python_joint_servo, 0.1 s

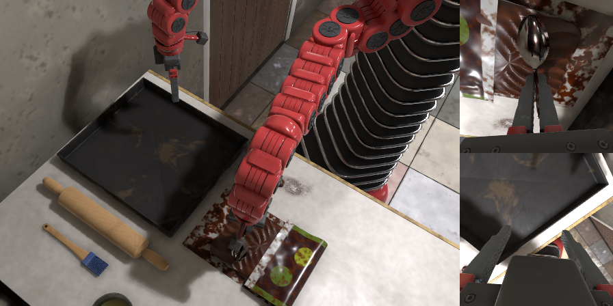R joints -13 34 -10 0 4 -33 33, 658 114 176, 0 0 -100, 0 -100 0, 80. L joints 5 27 25 3 9 -35 -168, 530 510 60, -7 -14 -99, 90 -43 0, 6. Torso joints 673. Camera 699 934 1083, -14 -53 -83, -98 18 5
right.servo_j([-0.231, 0.590, -0.167, -0.003, 0.063, -0.582, 0.572])
right.gripper.move(0.080)
left.servo_j([0.082, 0.471, 0.428, 0.053, 0.153, -0.609, -2.931])
left.gripper.move(0.006)
torso.move(0.673)

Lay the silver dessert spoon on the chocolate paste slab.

right.servo_j([-0.230, 0.590, -0.168, -0.003, 0.064, -0.582, 0.571])
left.servo_j([0.099, 0.474, 0.418, 0.030, 0.139, -0.577, -2.947])
left.gripper.move(0.000)
